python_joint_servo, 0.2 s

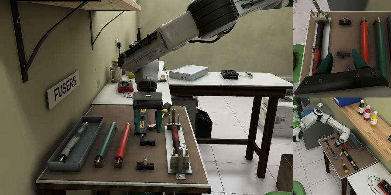R joints -50 79 117 93 -60 -92 24, 744 145 53, -7 53 -85, 97 23 6, 60. Torso joints 423. Base. Camera 698 876 398, 7 -95 -31, -100 -7 0
arm.servo_j([-0.874, 1.387, 2.034, 1.616, -1.042, -1.605, 0.422])
arm.gripper.move(0.060)
torso.move(0.423)
base.move(0.000, 0.000, 0.000)

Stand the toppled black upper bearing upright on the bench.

arm.servo_j([-0.829, 1.403, 2.080, 1.623, -1.009, -1.600, 0.510])
